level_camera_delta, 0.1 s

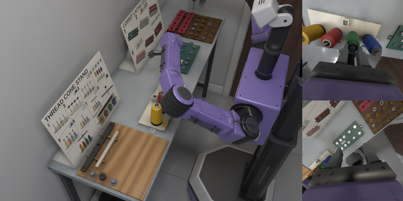R 225 820 1367, -10 99 14, 79 0 61, 64. L 83 982 1012, 0 100 0, 38 0 92, 28. Base. Camera 1131, 0 75 66, 100 0 0

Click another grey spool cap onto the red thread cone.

R500500500 L490482490500500500500 B500500500
